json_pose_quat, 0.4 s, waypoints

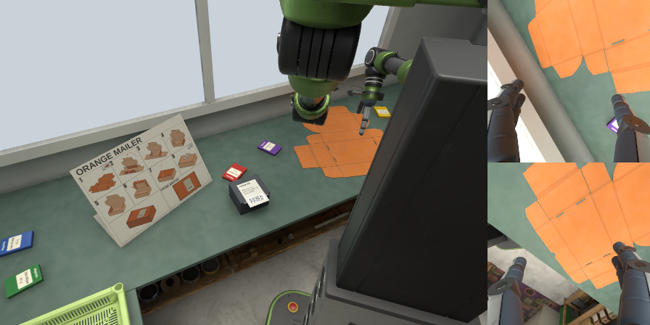R 635 25 1007, 0 0 -100, 100 0 0, 126, tips 0 -75 146, 12 74 147, -12 74 147. L 725 224 1009, 48 0 -88, -88 0 -48, 126, tips 0 75 145, 12 -74 147, -12 -74 147. Base. Camera -428 205 1685, 70 21 -68, 28 -96 0
{"right": {"position": [0.635, 0.025, 1.007], "rotation": [0.001, 0.707, 0.707, -0.002], "gripper": 0.126, "thumb": [0.000, -0.075, 0.146], "index": [0.012, 0.074, 0.147], "middle": [-0.012, 0.074, 0.147]}, "left": {"position": [0.725, 0.224, 1.009], "rotation": [0.173, -0.685, 0.685, -0.176], "gripper": 0.126, "thumb": [0.000, 0.075, 0.145], "index": [0.012, -0.074, 0.147], "middle": [-0.012, -0.074, 0.147]}, "base": [0.000, 0.000, 0.000]}

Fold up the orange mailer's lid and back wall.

{"right": {"position": [0.636, 0.023, 1.007], "rotation": [0.000, 0.707, 0.707, -0.002]}, "left": {"position": [0.727, 0.221, 1.008], "rotation": [0.174, -0.685, 0.685, -0.175]}, "base": [0.031, -0.051, 0.095]}
